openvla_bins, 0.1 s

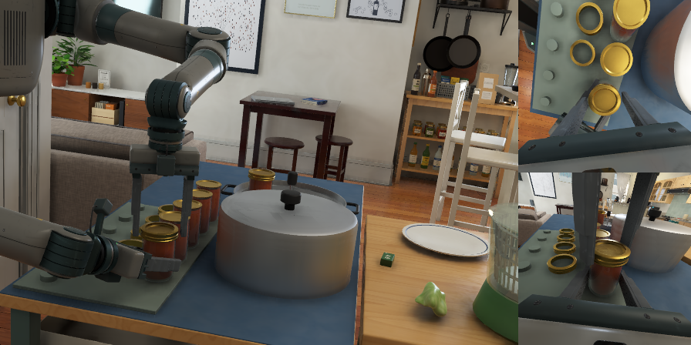R -200 175 1202, 44 17 88, 85 22 -47, 65. L -196 112 1179, -10 96 25, 97 4 24, 81. Base. Camera 535, 10 -96 -25

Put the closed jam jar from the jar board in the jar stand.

128 128 128 128 128 128 113 128 128 128 133 87 117 162 128 128 128
